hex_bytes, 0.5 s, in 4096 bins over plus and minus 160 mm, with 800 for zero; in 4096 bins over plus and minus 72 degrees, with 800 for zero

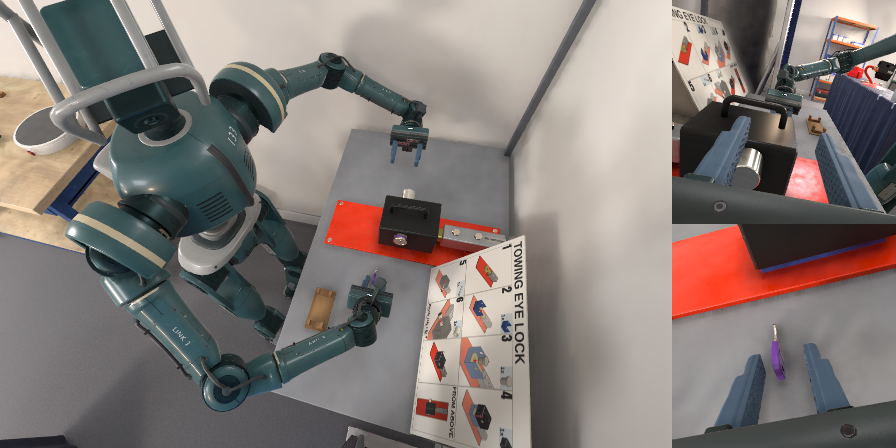R 48 873 335, 21 60 77, 97 0 -26, 35. L 149 716 649, -25 0 -97, -97 0 25, 58. Base. Camera 893, -6 85 52, 100 7 0

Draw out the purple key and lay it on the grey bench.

8067F76F9800800800AE3800800800800800800787800800800
